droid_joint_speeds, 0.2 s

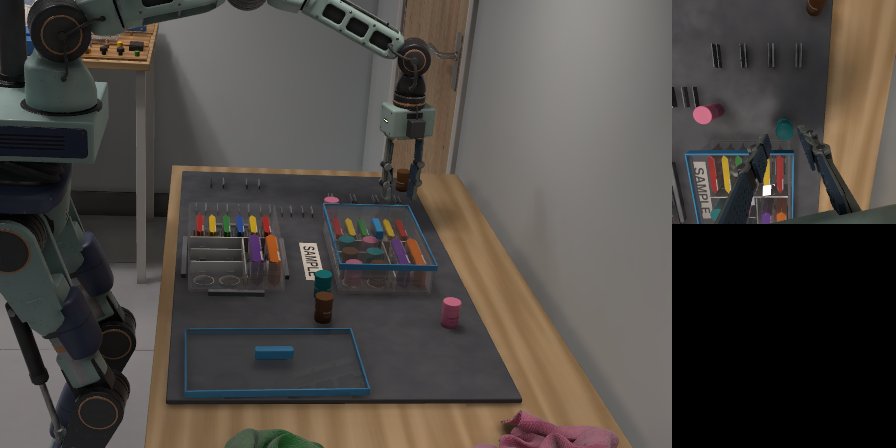R joints -13 70 -29 50 29 65 65, 704 18 96, 0 -1 -100, 96 26 0, 46. Torso joints 407. Base. Camera 298 -1783 822, 14 90 -41, 99 -12 8

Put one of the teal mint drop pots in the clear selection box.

[0.01, 0.12, 0.03, -0.07, 0.01, -0.06, 0.02, 0.67, 0.000, 0.000, 0.000, 0.00]
